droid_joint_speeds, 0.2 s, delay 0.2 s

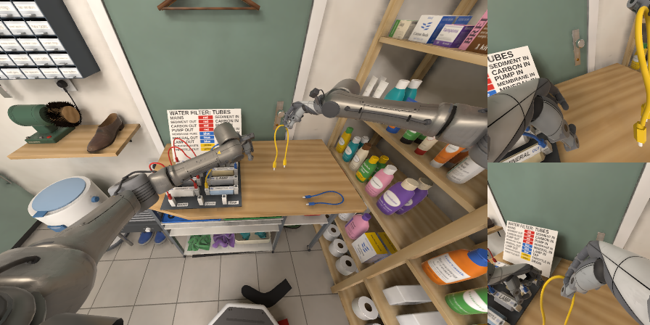R joints 81 60 -77 96 87 -36 56, 756 -135 1173, -10 52 -85, 98 19 0, 0, tips 19 46 124, 19 60 125, 7 48 68, -11 46 60. L joints 53 28 -52 91 35 -63 75, 744 -2 1016, -1 -43 -90, -100 -1 2, 20, tips 16 -26 122, 17 -76 124, 6 -47 80, -11 -44 72. Torso joints 831. Base. Head 3 43. Camera 141 4 1534, 72 4 -69, 6 -100 0

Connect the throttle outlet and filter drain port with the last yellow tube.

[0.00, -0.01, 0.00, -0.02, 0.01, 0.00, -0.02, 1.00, 0.000, 0.000, 0.005, 0.000, 0.000, 0.000, 0.000, 0.000, 0.000, 0.000, 0.000, 0.000, 0.00, 0.00, 0.00, -0.02, 0.01, 0.01, -0.01, 0.81, 0.000, 0.000, 0.000, 0.000, 0.000, 0.000, 0.000, 0.000, 0.000, 0.000, 0.000, 0.000, 0.000, 0.000, 0.000, 0.00, 0.00, 0.00]
